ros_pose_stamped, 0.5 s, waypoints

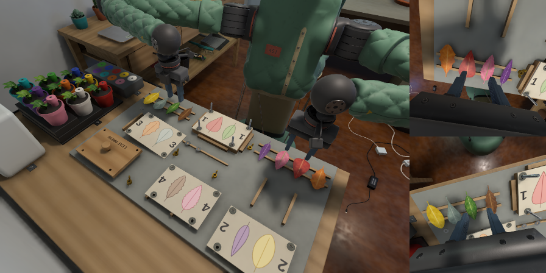R 516 -317 85, 1 4 -100, 20 98 4, 41. L 600 135 85, -1 -4 -100, -19 -98 4, 50. Camera 1068 40 598, -60 -26 -75, -40 92 0
right_pose: {position: {x: 0.5165, y: -0.3170, z: 0.0852}, orientation: {x: 0.099, y: 0.995, z: 0.020, w: 0.002}}
right_gripper: {position: 0.0406}
left_pose: {position: {x: 0.6000, y: 0.1352, z: 0.0855}, orientation: {x: 0.995, y: -0.095, z: -0.002, w: 0.019}}
left_gripper: {position: 0.0496}

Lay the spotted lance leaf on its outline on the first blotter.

right_pose: {position: {x: 0.5133, y: -0.3345, z: 0.0555}, orientation: {x: 0.099, y: 0.995, z: 0.000, w: 0.001}}
left_pose: {position: {x: 0.6047, y: 0.1601, z: 0.0559}, orientation: {x: 0.995, y: -0.095, z: -0.002, w: -0.001}}
